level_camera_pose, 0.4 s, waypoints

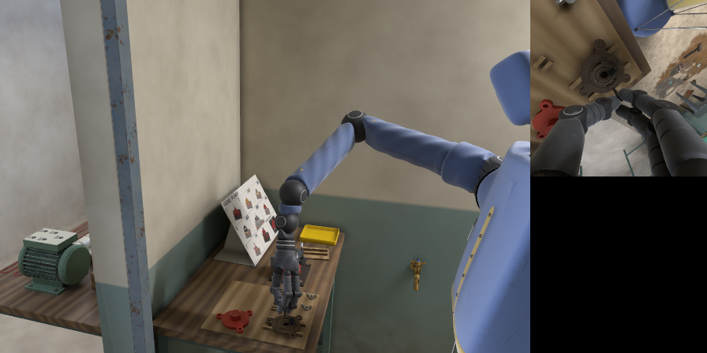R 66 782 1123, -3 90 -43, 51 -35 -79, 0, tips 0 -9 176, 15 9 178, -15 6 177. Base. Camera 882, 0 30 95, 100 -1 0
R516695531497590457551465421000t500500500i500500500m500500500 B500500500

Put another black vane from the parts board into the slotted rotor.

R520684567498590457551464422000t500502499i500497499m500499499
